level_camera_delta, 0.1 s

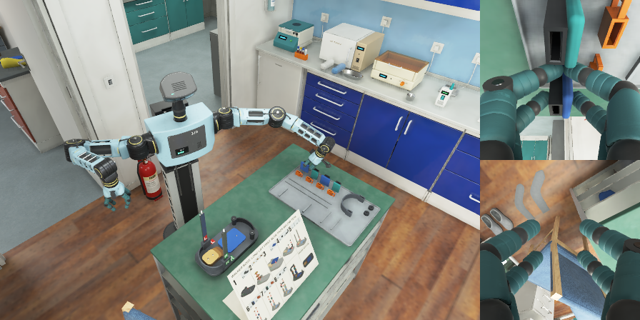R -540 1080 905, 0 100 0, 96 0 27, 37, tips 19 -27 132, 19 27 131, -19 27 131, -19 -27 131. L 395 1252 1327, -26 93 25, -69 0 -72, 0, tips 19 10 128, 19 -5 126, -19 -17 130, -19 18 130. Base. Camera 1314, 0 67 74, 100 1 0

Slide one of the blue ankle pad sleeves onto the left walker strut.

R500500500500500500501i500500500m500500500r500500500 L500473500500500500516t500506503i500489505m500501501r500498501 B500500500
